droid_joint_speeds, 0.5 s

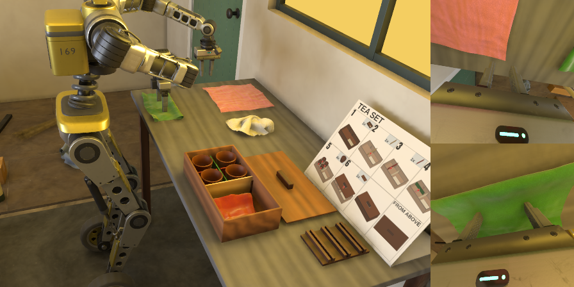R joints 60 -18 -99 74 -118 83 95, 278 173 14, 0 0 -100, 2 -100 0, 90. L joints 84 46 -103 77 90 -72 -58, 512 302 82, 0 0 -100, -100 -2 0, 32. Torso joints 435. Base. Camera -58 -1337 803, 31 79 -53, 94 -32 7

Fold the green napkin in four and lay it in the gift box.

[-0.01, -0.01, -0.01, -0.02, 0.00, 0.00, -0.01, 0.25, 0.00, 0.00, 0.00, 0.00, 0.00, 0.00, 0.00, 0.71, -0.001, 0.000, 0.000, 0.000]
